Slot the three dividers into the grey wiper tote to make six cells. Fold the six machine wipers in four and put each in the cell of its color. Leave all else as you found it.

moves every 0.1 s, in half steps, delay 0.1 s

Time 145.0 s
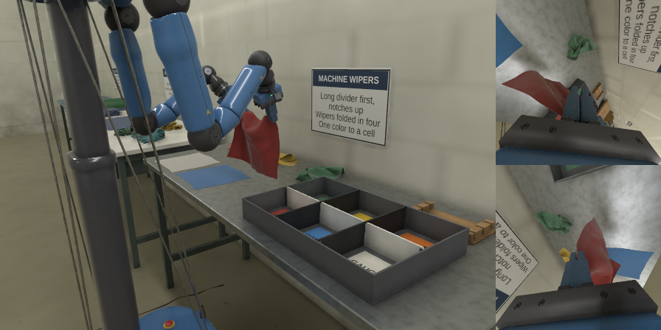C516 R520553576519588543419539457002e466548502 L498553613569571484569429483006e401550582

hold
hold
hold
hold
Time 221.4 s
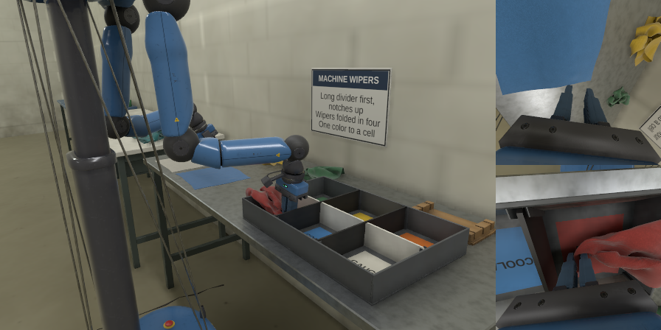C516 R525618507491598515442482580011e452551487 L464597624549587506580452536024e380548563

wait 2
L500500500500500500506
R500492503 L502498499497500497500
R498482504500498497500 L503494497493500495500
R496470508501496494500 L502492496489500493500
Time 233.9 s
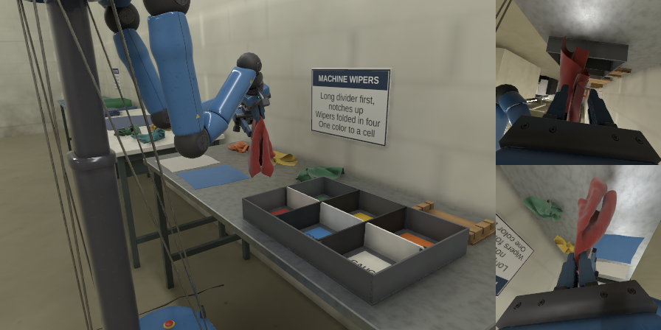C516 R507551574513582556418540460010e458550493 L504567587534547419592499539029e417547592

hold
hold
hold
hold
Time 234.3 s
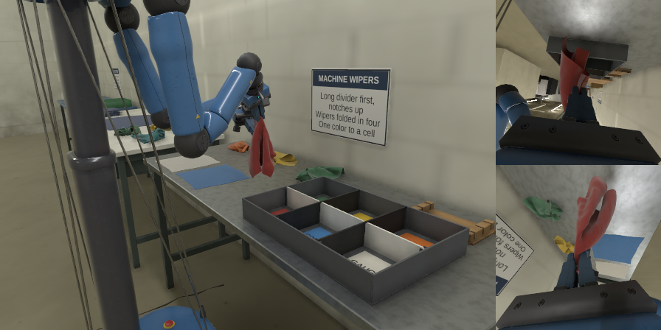C516 R507551574513582556418540460010e458550493 L504567587534547419592499539003e417547592

hold
hold
hold
hold
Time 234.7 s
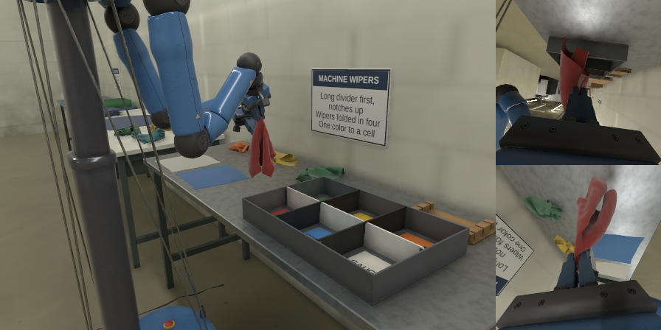C516 R507551574513582556418540460010e458550493 L504567587534547419592499539003e417547592

hold
hold
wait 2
R500498500503500500500 L498498501503498500500
R500498503505500503500 L498496504507496499500
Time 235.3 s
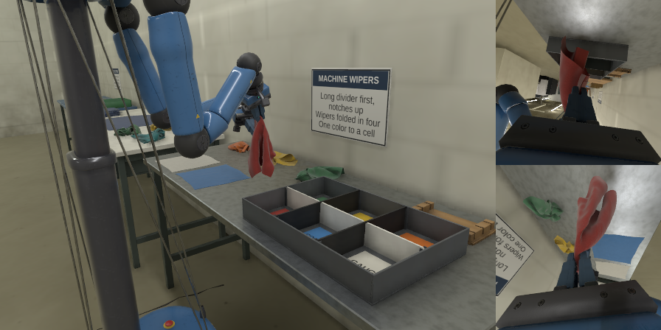C516 R507551574512582556418540460010e458550493 L504567587535548419592499539003e416547592

R500498503507502505500 L497492505513494497500
R498496504511502507500 L495490507517492496500
R498496504512500508500 L496488508521490494500
R499494506513500510500 L496486511523490494500
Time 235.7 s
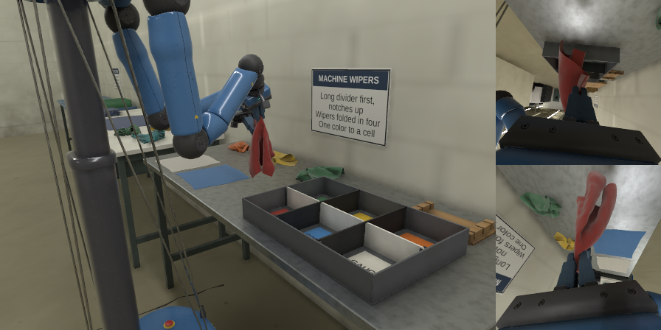C516 R507550575509578562415539463010e457550492 L503565588541557428589491544003e413548589

R499494508514500511500 L494484512525488495500
R499496508517502512500 L494484512526488494500
R498496507517502512500 L494484512526488494500
R499496506514500511500 L494484512526488494500
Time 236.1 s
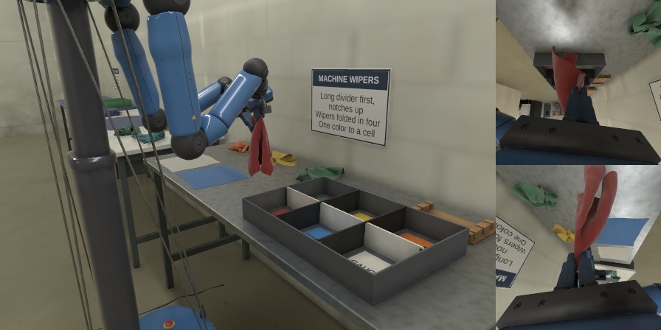C516 R507549577503571571412535468010e455551490 L502561591549567445585479549003e408549586

R501494507514500511500 L494482512526486494500
R501494507516502510500 L494482512526486494500
R499494506516502510500 L494482512527488496500
R499494506514500511500 L494482512526488497500
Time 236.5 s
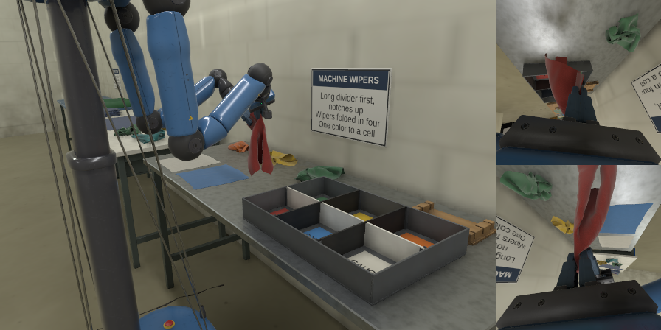C516 R507548578498562579409531473010e454551489 L501557594556575465579465551003e404550583

R499494508514500514500 L496478511526488497500
R501494507517500517500 L497476513526488500500
R501494507518498519500 L496474511525488503500
R501494507518498519500 L498472510527486504500
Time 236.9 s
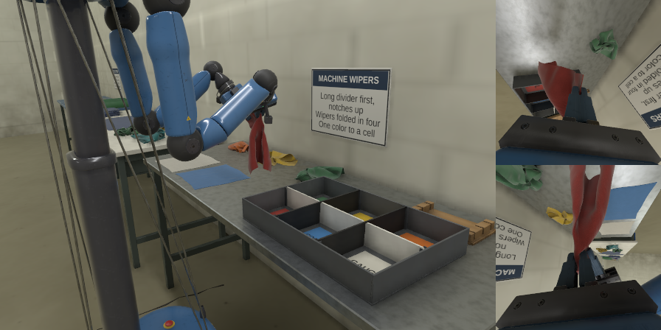C516 R507547580490551585406522476010e454551488 L500552597559580485574455550003e404550581

R499494508516498520500 L498470510527486504500
R499494508516500520500 L498468510527488504500
R501494507516500520500 L498468510525488505500
R501494507516498520500 L498470510525488505500
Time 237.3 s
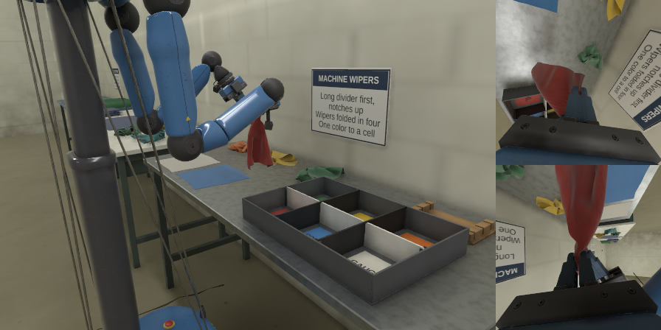C516 R507546582483537591403511477010e454551488 L499545599556582508571447548003e408550581

R501494507515498519500 L498472507523488502500
R501494507513498516500 L498476507520490502500
R501496504509500511500 L497484505513494503500
R501496502505500506500 L498488504510496502500
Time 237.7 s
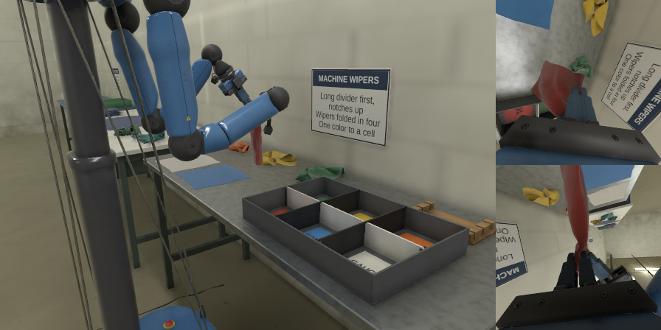C516 R508544583478526594403501477010e455551488 L499540600553581523568442545003e411549580

R500498500503500503500
L500498500
hold
hold
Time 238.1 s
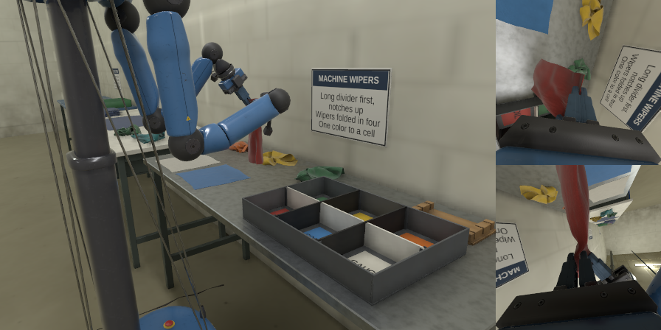C516 R508544583477525594403500477010e455551488 L499539601552581526568442544003e412549580

hold
hold
hold
hold
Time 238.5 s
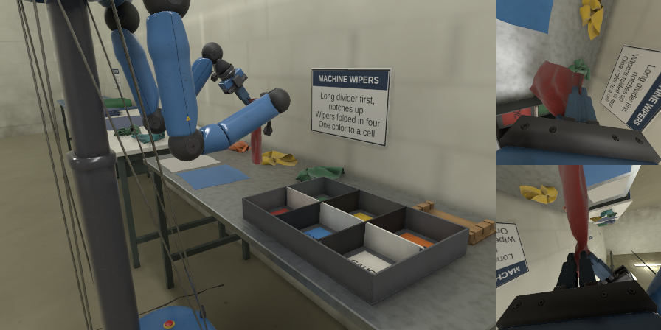C516 R508544583477525594403500477010e455551488 L499539601553581526568442544003e412549580

hold
hold
hold
hold
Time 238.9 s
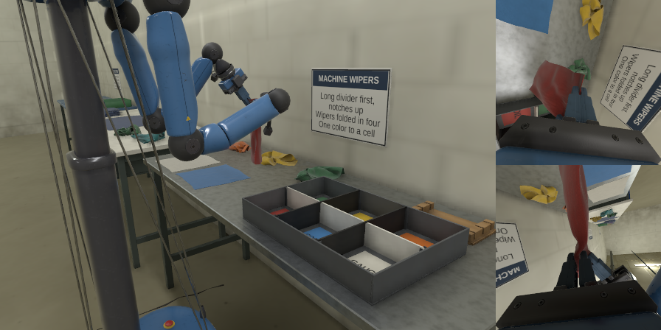C516 R508544583477525594403500477010e455551488 L499539601553581526568442544003e412549580

hold
hold
hold
hold
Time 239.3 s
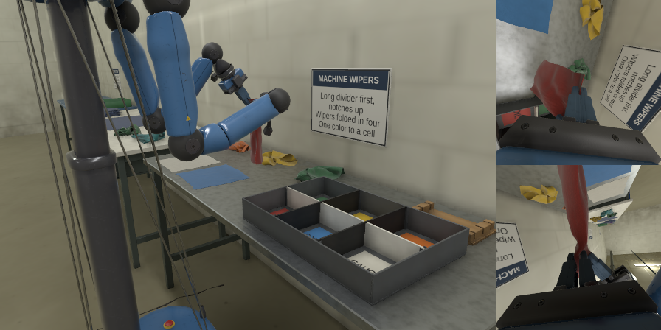C516 R508544583477525594403500477010e455551488 L499539601552581526568442544003e412549580

hold
hold
hold
R498500501500500500522
